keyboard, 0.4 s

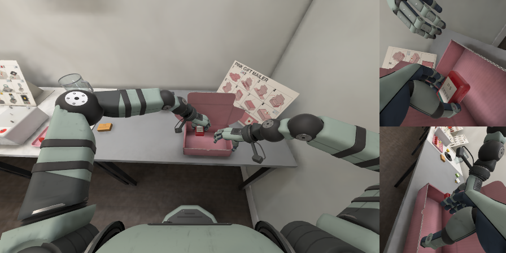R 148 475 269, -7 100 5, -87 -9 49, 68, tips 12 -1 105, 17 79 106, 3 80 106, -11 80 102. L 53 514 385, 1 98 20, -100 0 5, 41, tips 13 -10 104, 18 -63 105, 4 -64 105, -11 -63 102. Base. Head 0 52. Camera 1452, 0 79 61, 100 0 0

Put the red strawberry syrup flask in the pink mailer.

L> a1 f76 w5 x15
